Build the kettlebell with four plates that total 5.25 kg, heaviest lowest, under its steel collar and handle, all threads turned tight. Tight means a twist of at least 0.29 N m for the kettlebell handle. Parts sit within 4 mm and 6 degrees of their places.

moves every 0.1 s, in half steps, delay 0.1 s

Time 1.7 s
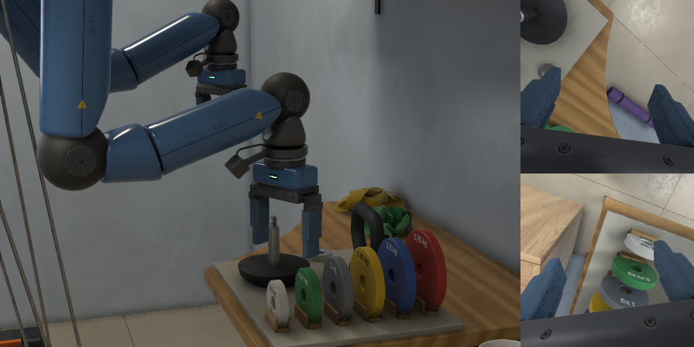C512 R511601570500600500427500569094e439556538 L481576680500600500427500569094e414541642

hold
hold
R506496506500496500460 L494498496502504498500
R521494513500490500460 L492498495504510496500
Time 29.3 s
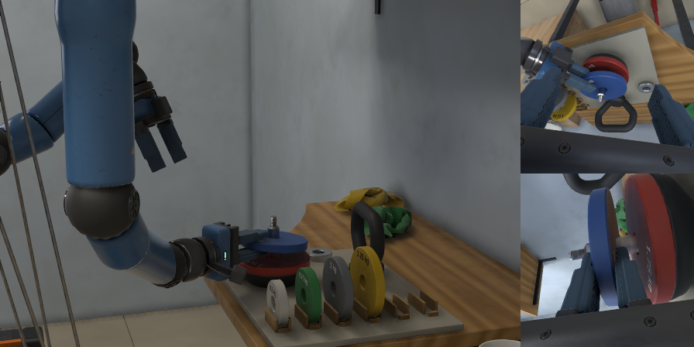C512 R501620642570505571496600497021e447572535 L456586660541590484529503596094e378572623

hold
hold
R494496498504500496510
R494496498504500496504
hold
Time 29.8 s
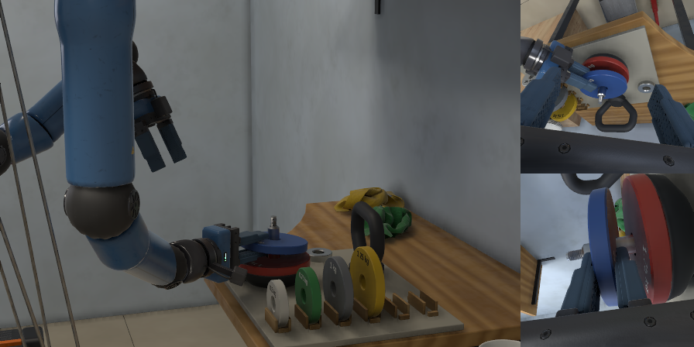C512 R501621642570505571497600497021e447572535 L456586660542590484529503596094e378572623

hold
R496496496502498498500
hold
hold
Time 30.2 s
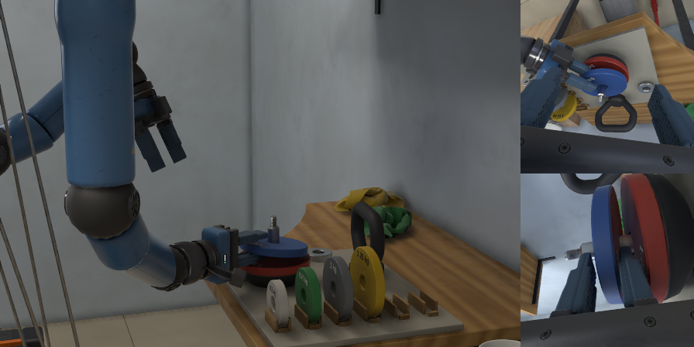C512 R500621642570504571497600497028e447572535 L456586660542590484529503596094e378572623

R494492494
R489492491
R483492483
R476494476
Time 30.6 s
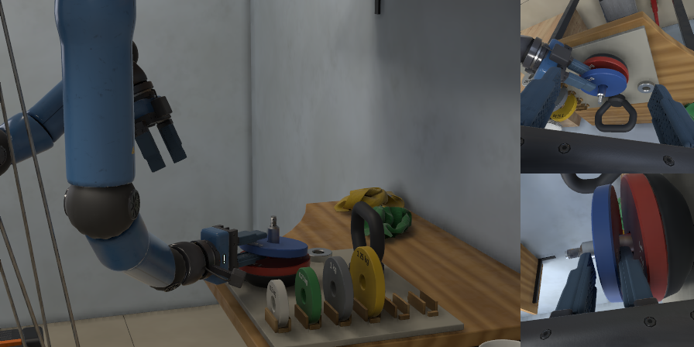C512 R500621641570504571497600497028e447572535 L456586660541590484529503596094e378572623

R472496472
R472500470
R471502466
R477500464496502502500
